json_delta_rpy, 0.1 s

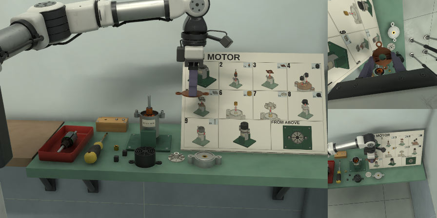R 651 -450 193, 1 0 -100, -100 1 -1, 48. Camera -285 -422 472, 94 5 -34, 6 -100 0

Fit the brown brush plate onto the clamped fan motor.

{"arm": {"position": {"x": 7.8, "y": 21.8, "z": 1.3}, "grip": 0.40}}
